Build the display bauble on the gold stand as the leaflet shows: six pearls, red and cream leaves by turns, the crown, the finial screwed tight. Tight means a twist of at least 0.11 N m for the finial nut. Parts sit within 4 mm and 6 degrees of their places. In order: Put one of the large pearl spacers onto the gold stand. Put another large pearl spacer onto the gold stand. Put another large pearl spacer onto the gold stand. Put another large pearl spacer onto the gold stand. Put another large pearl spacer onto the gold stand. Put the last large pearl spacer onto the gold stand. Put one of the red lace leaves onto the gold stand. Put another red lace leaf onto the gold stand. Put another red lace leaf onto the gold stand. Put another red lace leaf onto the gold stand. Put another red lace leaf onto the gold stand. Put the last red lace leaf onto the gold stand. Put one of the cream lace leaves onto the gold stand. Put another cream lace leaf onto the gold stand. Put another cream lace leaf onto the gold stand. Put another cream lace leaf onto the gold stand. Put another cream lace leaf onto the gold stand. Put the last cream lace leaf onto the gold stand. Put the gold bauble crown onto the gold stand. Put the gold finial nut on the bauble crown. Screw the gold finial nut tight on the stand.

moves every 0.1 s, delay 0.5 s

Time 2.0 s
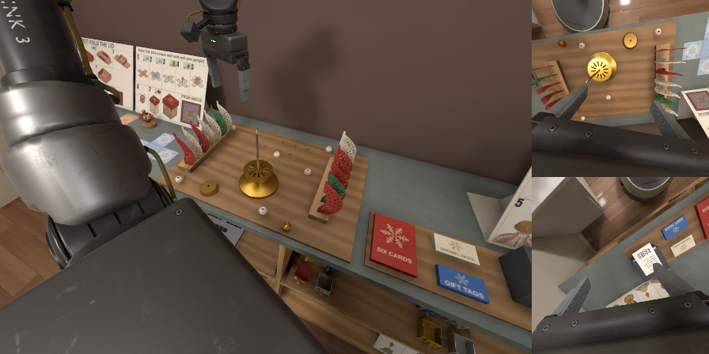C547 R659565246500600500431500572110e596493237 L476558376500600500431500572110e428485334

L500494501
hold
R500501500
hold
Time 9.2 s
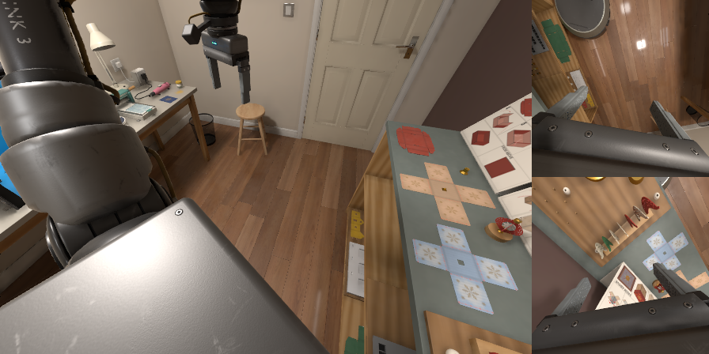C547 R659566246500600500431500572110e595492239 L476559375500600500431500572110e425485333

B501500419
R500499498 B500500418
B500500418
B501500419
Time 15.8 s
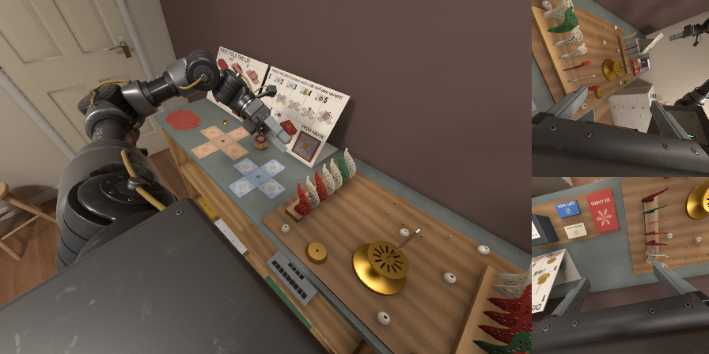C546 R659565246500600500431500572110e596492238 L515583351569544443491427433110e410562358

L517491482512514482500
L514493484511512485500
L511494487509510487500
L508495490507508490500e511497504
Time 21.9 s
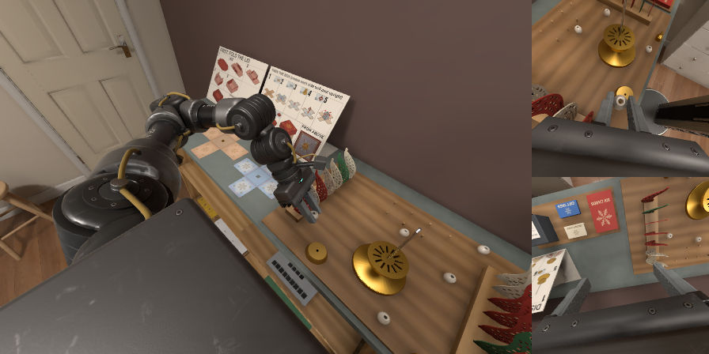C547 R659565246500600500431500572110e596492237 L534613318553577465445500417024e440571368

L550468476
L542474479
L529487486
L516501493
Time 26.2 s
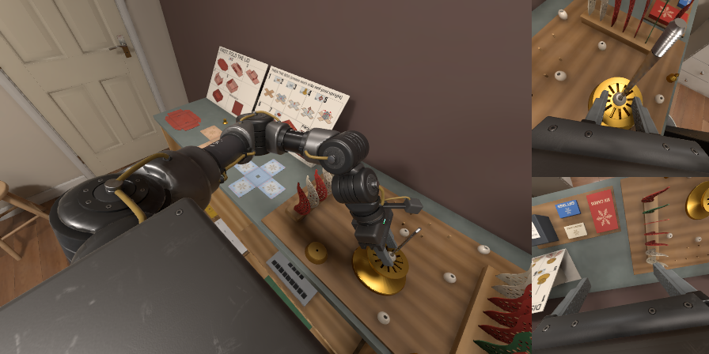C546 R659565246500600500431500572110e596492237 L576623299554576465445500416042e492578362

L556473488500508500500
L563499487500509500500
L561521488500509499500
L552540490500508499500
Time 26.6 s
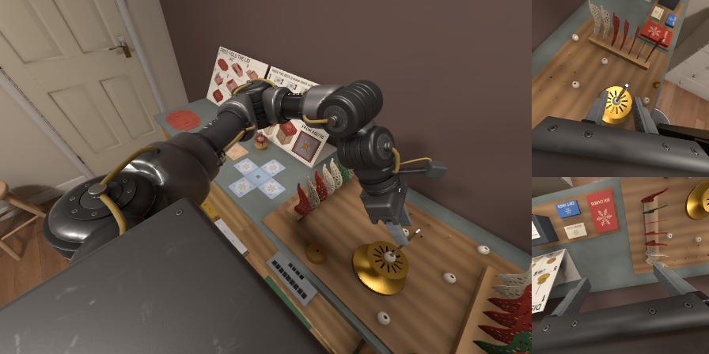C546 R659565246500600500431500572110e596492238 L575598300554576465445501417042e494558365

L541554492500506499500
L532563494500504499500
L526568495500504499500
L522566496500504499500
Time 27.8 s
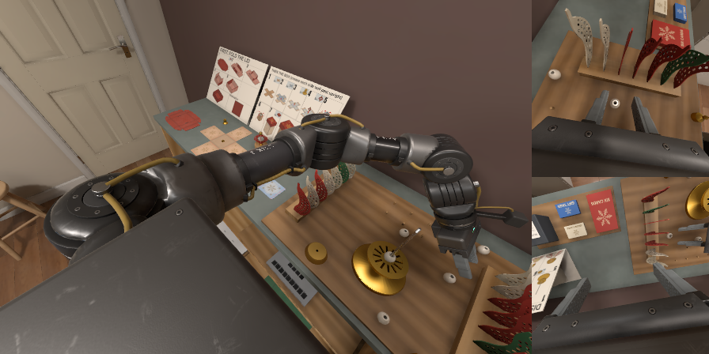C546 R659566246500600500431500572110e596492238 L620628291543577452426499433042e530569337

hold
hold
hold
L499505499
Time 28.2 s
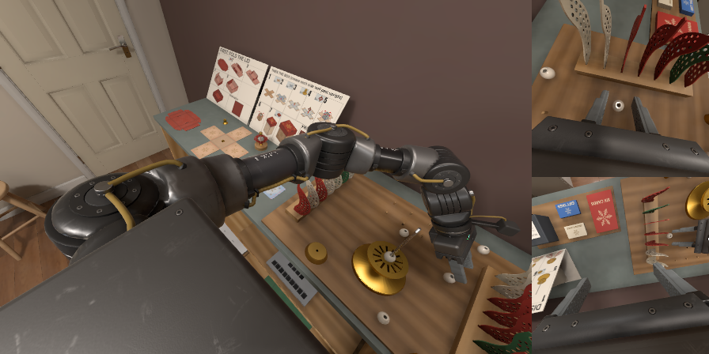C546 R659565246500600500431500572110e596492238 L622633290542577452425500434042e532571334

L498512498
L498521498
L499526499
L499524500
L500516500
L500507500
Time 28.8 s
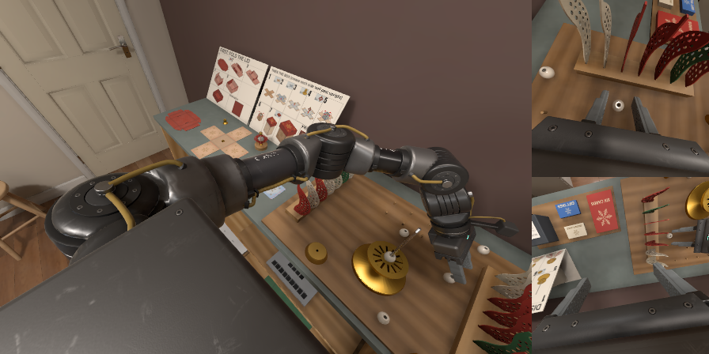C546 R659565246500600500431500572110e596492238 L622634290542577452425500434042e532571334

hold
hold
hold
L500500501500500500460
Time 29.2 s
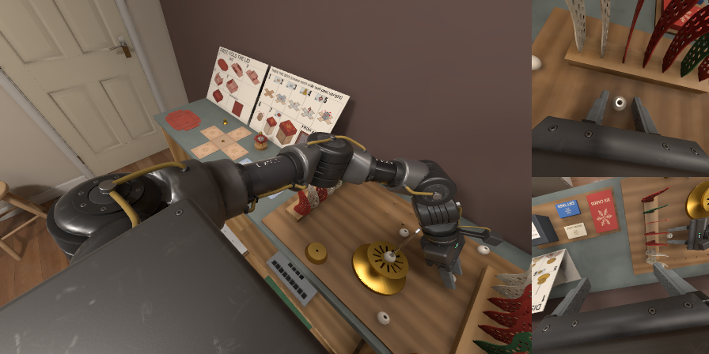C546 R659566246500600500431500572110e596492238 L621643290542577452425500434042e532577332

L500500500500500500460
L500500500500500500460
hold
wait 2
L499495500
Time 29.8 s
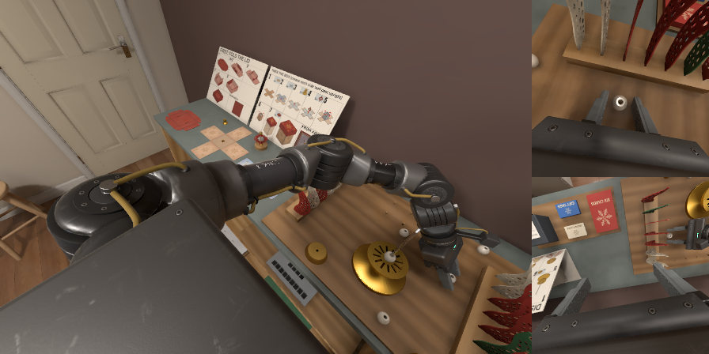C546 R659566246500600500431500572110e596492238 L621644290542577452425500434041e532578332

L499486500
L498470501
L495453501
L490440501
L485435502
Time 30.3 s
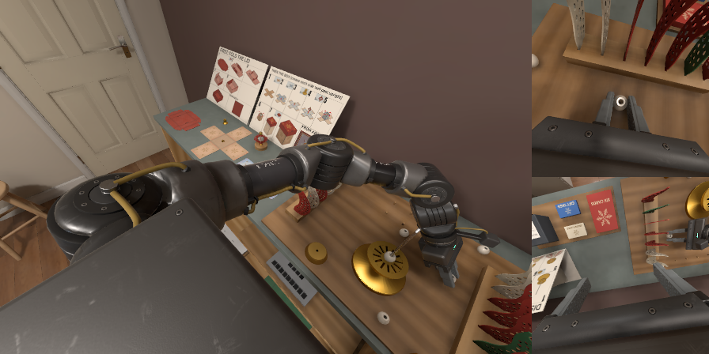C546 R659566246500600500431500572110e596492238 L621644290542577452425500434023e532578332

L479435503
L472438504
L462443506
L453450507
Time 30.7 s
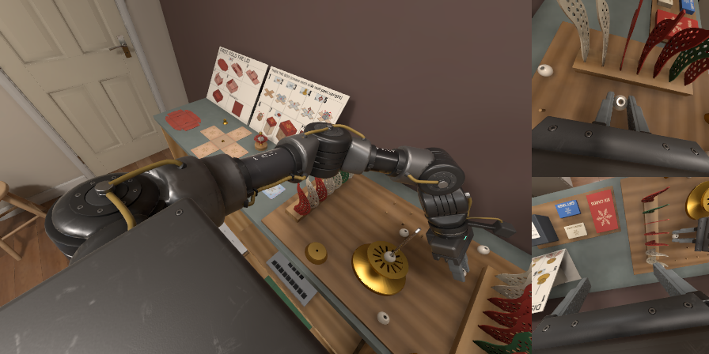C546 R659566246500600500431500572110e596492238 L620631290543577452425500433023e530572335

L446458509
L441466509
L443473509
L450480507
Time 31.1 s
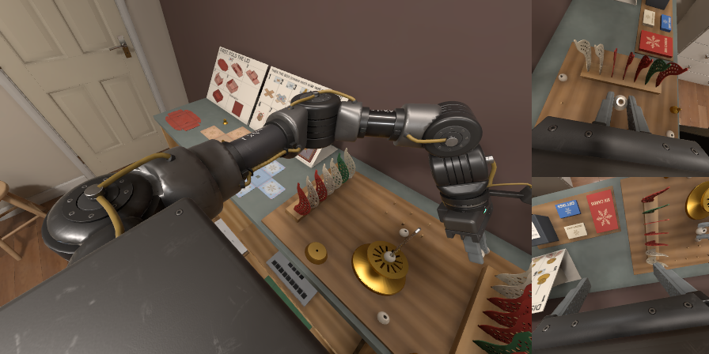C546 R659566246500600500431500572110e596492238 L611606292543577452425501433023e525559344

L465492505
L481504503
L492510501
L498507500
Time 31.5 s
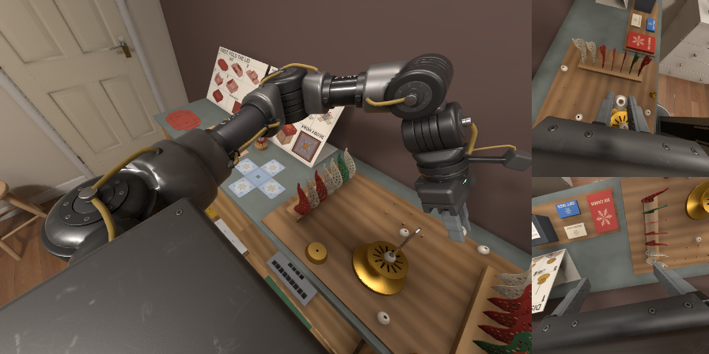C546 R659566246500600500431500572110e596492238 L590590295543577453426501433023e511551356

hold
hold
hold
hold
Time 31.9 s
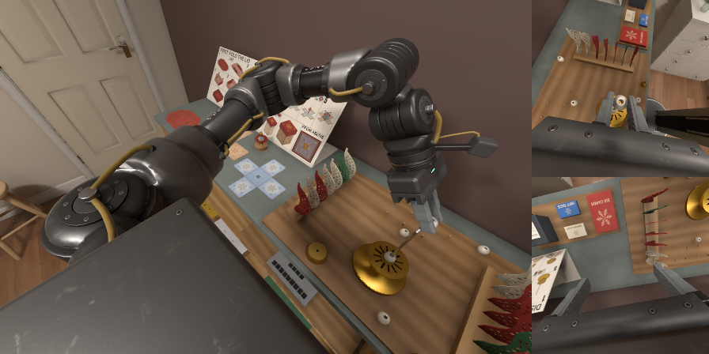C546 R659565246500600500431500572110e596492238 L578588297543577452425500434023e500550362

hold
hold
L499506500
L499513500
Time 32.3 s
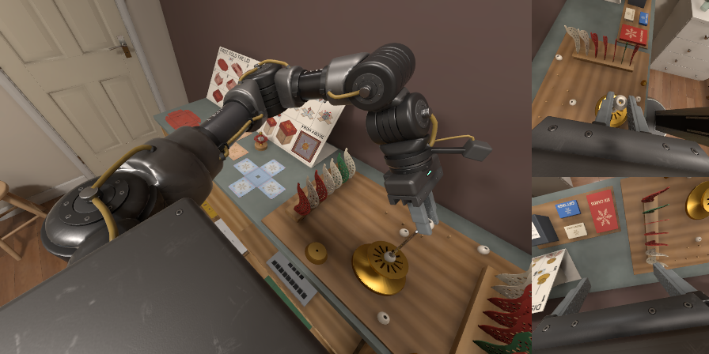C546 R659566246500600500431500572110e596492238 L578589297542577452425500434023e499551362

L499525500
L500536500
L500548500
L500553500
L500550500
L500543500
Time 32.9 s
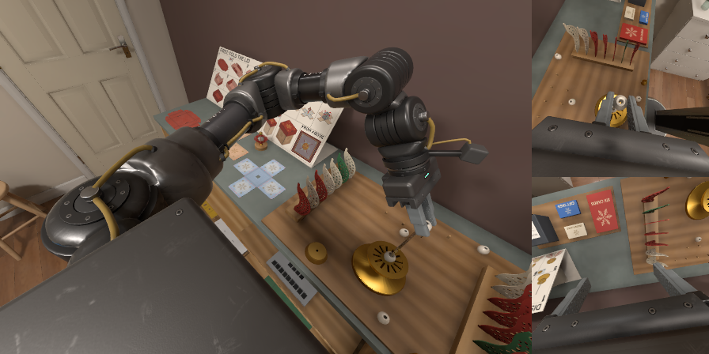C546 R659566247500600500431500572110e596492238 L578591297542577452425500434023e499553363

L500530500
L499519500
L500509500
hold
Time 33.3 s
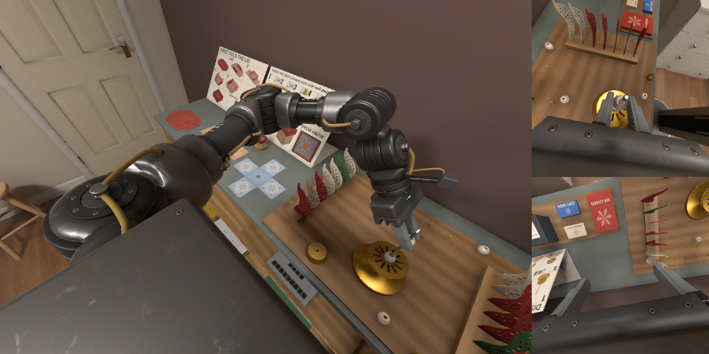C546 R659565246500600500431500572110e596492238 L578608297542577452425500434023e498565362

hold
L500500500500500500519
hold
hold
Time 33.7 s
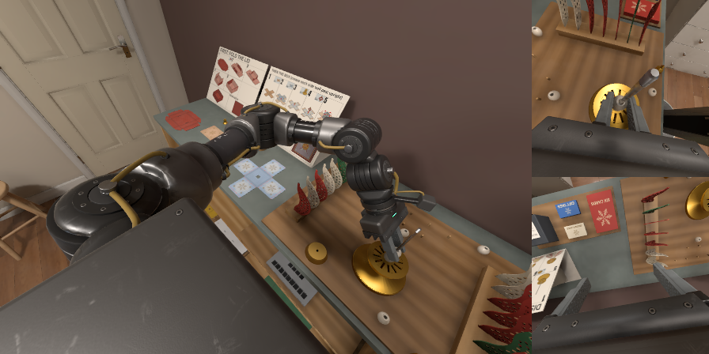C546 R659565246500600500431500572110e596492238 L578621297542577452425500434023e496574361

hold
L499498500
L496492504
L493481508
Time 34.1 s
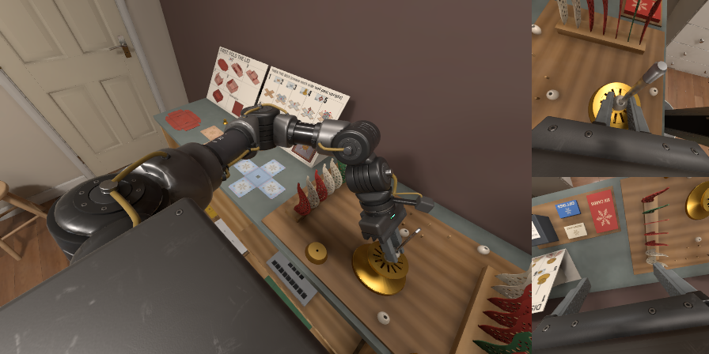C546 R659565246500600500431500572110e596492238 L578622297543577452425500434024e496574361

L492462510
L492446508
L495435502500498500500
L497433493500496501500
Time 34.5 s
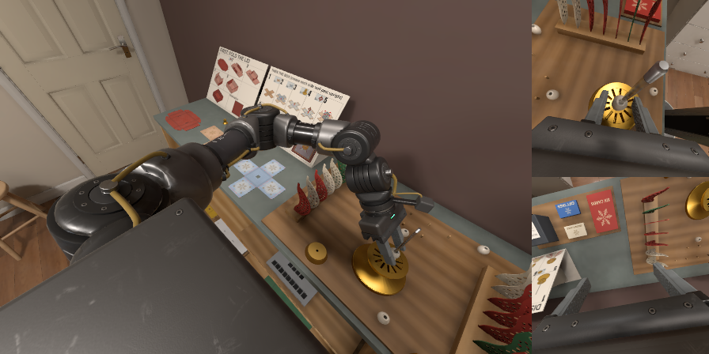C546 R659566246500600500431500572110e596492238 L578622297542577452425500434042e496574361

L497443478502491502500
L496458464503485503500e525451487
L494491453503481504500e533458480
L494519450503479504500e542469473
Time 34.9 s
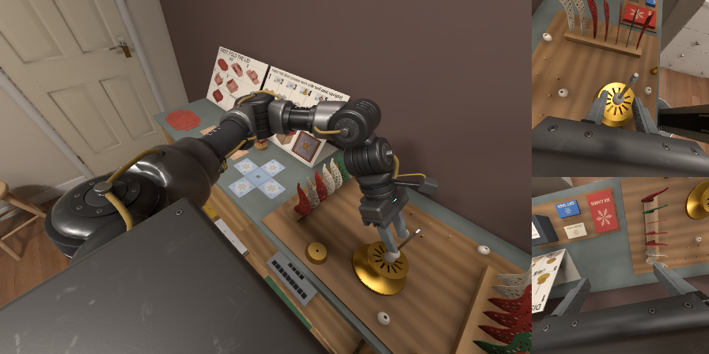C547 R659565246500600500431500572110e596492237 L575609300543577452425500434042e493566364

L494545458502481504500e544489471
L496559470501485503500e541511472
L496567480501488502500e535534477
L496569484501490502500
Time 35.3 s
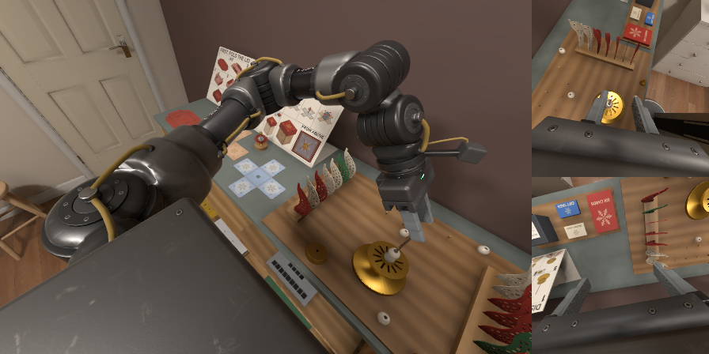C547 R659566246500600500431500572110e596492237 L573586293547578459434500425042e499547362

L496565486501492502500
L497558486500493501500
L498543489500495501500
L498528493501497501500
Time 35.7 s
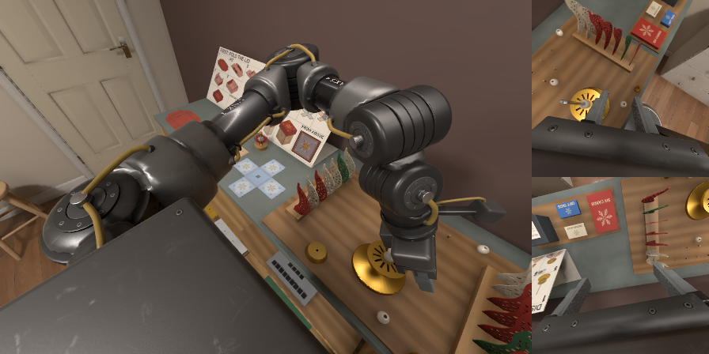C546 R659565247500600500431500572110e596492238 L571600277551582474455500411042e515542352

L499513498501498500500
hold
hold
hold
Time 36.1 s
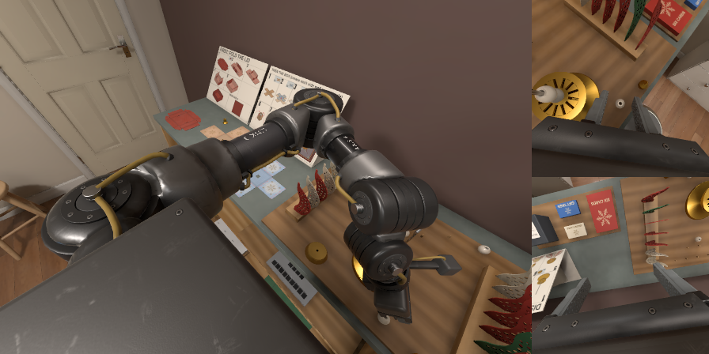C546 R659565246500600500431500572110e596492237 L570625271552583481466500406042e525560344

hold
hold
L500500500
hold
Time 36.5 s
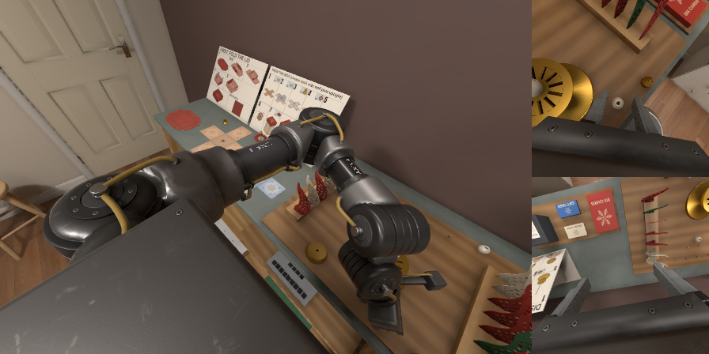C546 R659565246500600500431500572110e596492237 L570633269552584483469500405042e527567341

hold
L500505500
L500512500
L499521500
L499526499
L499523500
L499516500
hold
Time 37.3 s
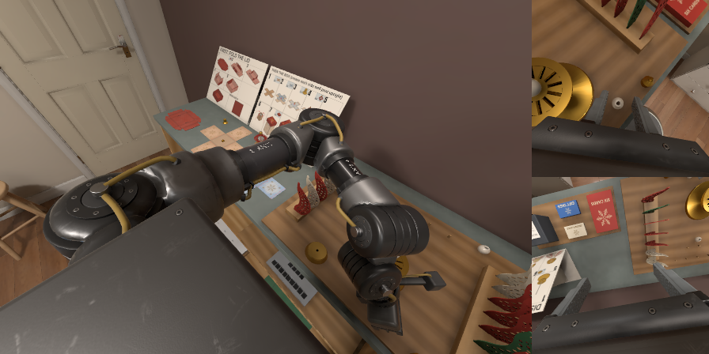C546 R659565246500600500431500572110e596492237 L570634269552584483469500405042e527568341

hold
L500500500
hold
hold
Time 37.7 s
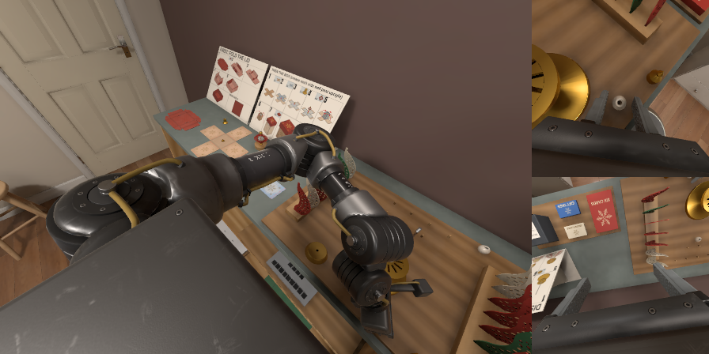C546 R659565246500600500431500572110e596492237 L570643269552584483469500405042e524577341

L500500500500500500460
L500500500500500500460
L500500500500500500460
L500500500500500500461
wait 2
L500494500
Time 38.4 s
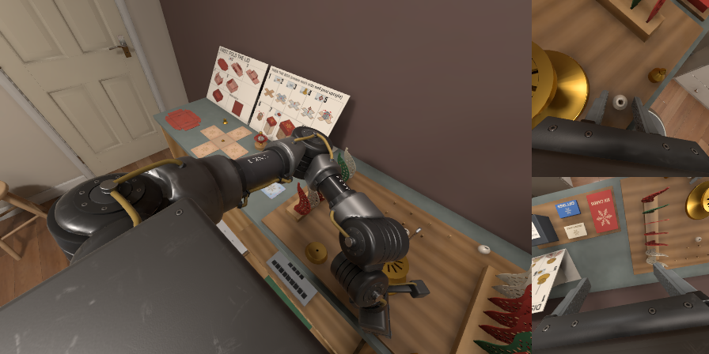C546 R659565246500600500431500572110e596492237 L570644269552584483469500405042e523579341

L500484500
L501468503
L502451507e510440504
L504438512e505420507
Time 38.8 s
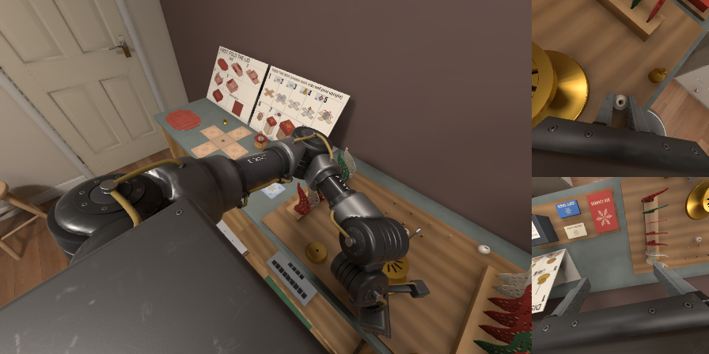C546 R659565246500600500431500572110e596492237 L570644269552584483469500405022e523579341

L504432514e496419508
L505431518e483428513
L505433522
L508436529
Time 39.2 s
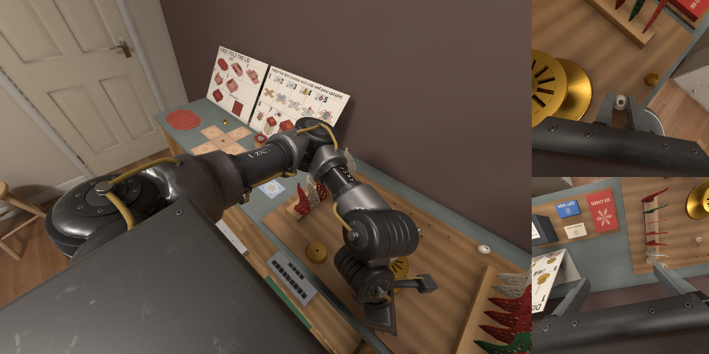C546 R659565246500600500431500572110e596492237 L570636269552584483469500405022e525573341

L511440538
L512453543
L512467543
L510485534
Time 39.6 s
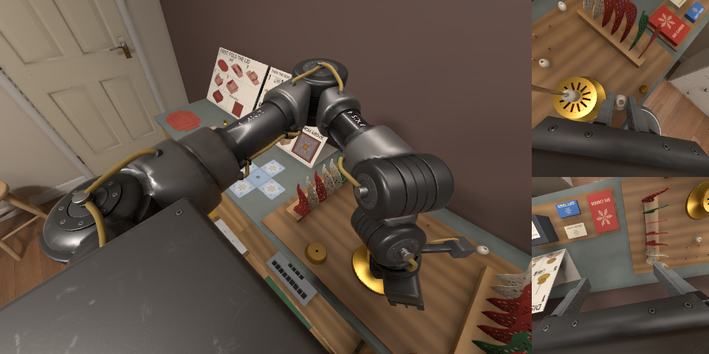C546 R659566247500600500431500572110e596492238 L572610276552584483469500405022e524544345

L507501520
L503510508500500500500
hold
hold
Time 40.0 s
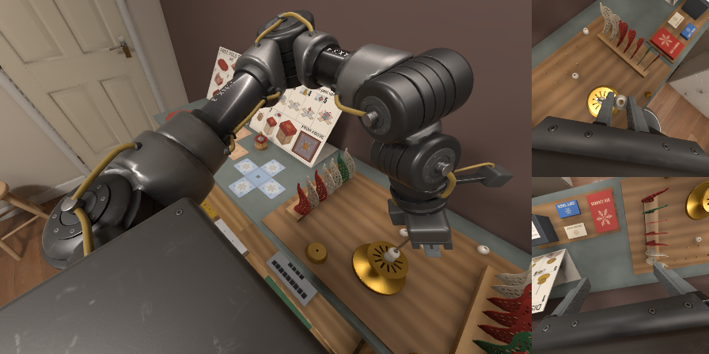C546 R659565246500600500431500572110e596492238 L576589290552584483469500405022e510529353

hold
hold
hold
hold
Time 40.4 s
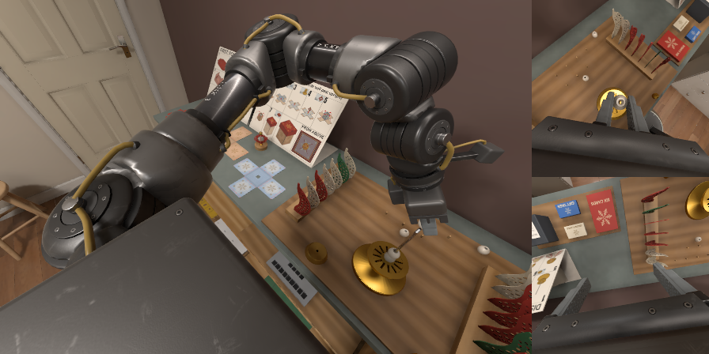C546 R659566246500600500431500572110e596492238 L578589298552584483468500405022e504530356

hold
L500505500
L500511500
L500521500
L500529500
L500539500
L500546500
L500543500e503532502
